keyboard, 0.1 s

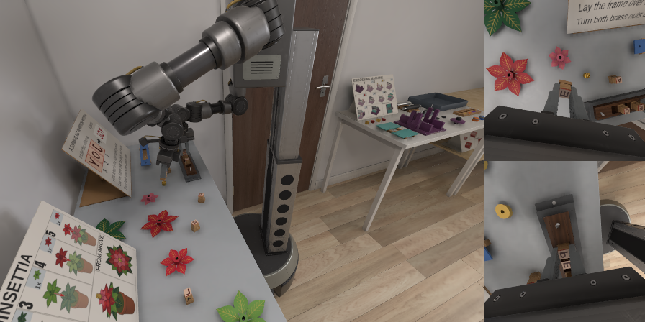R -287 593 1005, -1 100 1, 92 0 39, 19. L -296 518 724, -30 95 5, -1 -5 100, 19. Base. Camera 1441, 1 54 84, 100 -1 0

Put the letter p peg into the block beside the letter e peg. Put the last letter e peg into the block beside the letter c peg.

R> z13 L> x19
